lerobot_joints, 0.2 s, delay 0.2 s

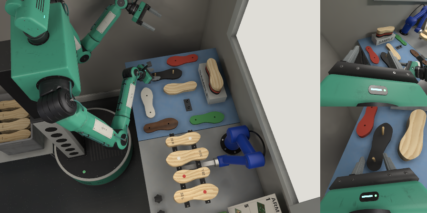R joints 23 9 -69 94 -13 -63 -125, 511 107 45, 67 28 -68, 38 -93 0, 56. L joints 4 2 24 122 52 -80 134, 560 293 272, 77 -50 -40, -56 -83 -5, 87. Torso joints 840. Camera 345 -787 1547, 9 41 -91, 98 -22 0
{"right_j1.pos": 22.6, "right_j2.pos": 9.0, "right_j3.pos": -69.5, "right_j4.pos": 93.7, "right_j5.pos": -12.7, "right_j6.pos": -62.8, "right_j7.pos": -125.0, "right_grip.pos": 51, "left_j1.pos": 3.6, "left_j2.pos": 2.2, "left_j3.pos": 23.7, "left_j4.pos": 122.2, "left_j5.pos": 51.7, "left_j6.pos": -79.8, "left_j7.pos": 134.1, "left_grip.pos": 79, "t1.pos": 839.7}

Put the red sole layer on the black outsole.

{"right_j1.pos": 22.4, "right_j2.pos": 12.0, "right_j3.pos": -68.5, "right_j4.pos": 100.2, "right_j5.pos": -11.2, "right_j6.pos": -67.1, "right_j7.pos": -125.5, "right_grip.pos": 58, "left_j1.pos": 8.5, "left_j2.pos": 8.6, "left_j3.pos": 13.6, "left_j4.pos": 113.2, "left_j5.pos": 51.4, "left_j6.pos": -81.1, "left_j7.pos": 120.2, "left_grip.pos": 54, "t1.pos": 839.8}
